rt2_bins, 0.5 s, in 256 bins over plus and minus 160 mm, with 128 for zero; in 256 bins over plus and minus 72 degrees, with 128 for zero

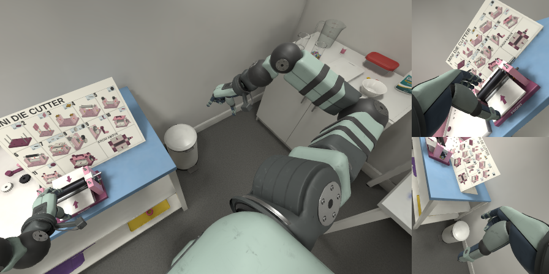R 389 -412 240, 2 -1 -100, 94 34 1, 60, tips 13 -10 103, 13 88 104, 5 37 65, -9 33 59. L 523 151 136, 29 -5 -96, -93 21 -29, 73, tips 13 3 105, 17 -82 106, 4 -82 105, -11 -82 102. Base. Head -45 56. Camera 104 -52 741, 39 -39 -83, -71 -71 0

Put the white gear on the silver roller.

0 128 128 128 126 127 124 103 127 137 129 127 122 129 128 129 125 128 129 125 124 136 132 127 129 128 24 128 128 128 128 128 128 128 128 128 128 128 128 128 128 128 128 128
